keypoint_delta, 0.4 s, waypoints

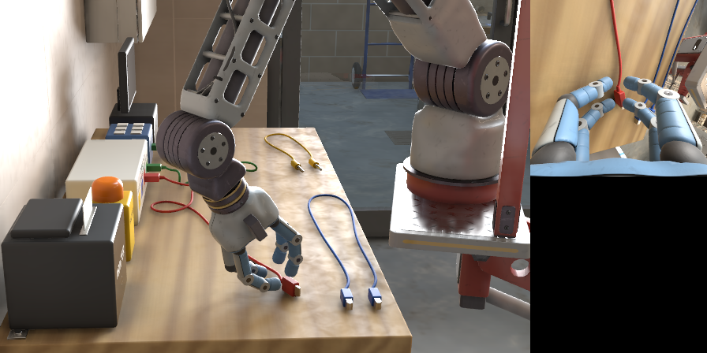R 21 503 1055, 42 84 34, 76 -53 38, 14, tips 18 -15 145, 18 15 145, -18 13 145, -18 -14 145. Base. Camera 536, 0 32 95, 100 -1 0

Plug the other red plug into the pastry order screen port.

R500513500500500501507493505t500497500i500503501m500504501r500497501 B500500500
